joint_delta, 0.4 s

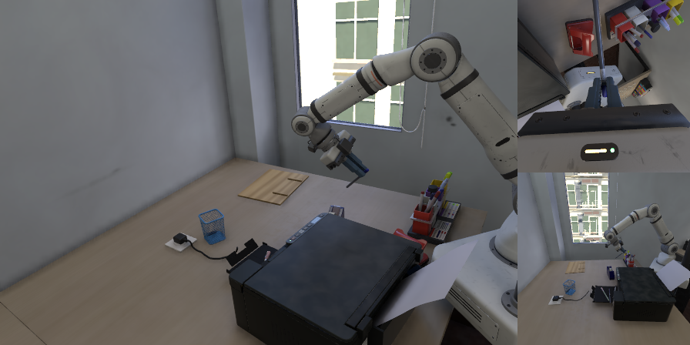R joints -45 34 90 -11 100 21, 392 274 283, -35 -62 -70, 53 -75 40, 9. Torso joints 485. Base. Camera -523 786 785, 88 -19 -43, -26 -96 -9

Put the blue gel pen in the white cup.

R564451645350474246491 B500500500
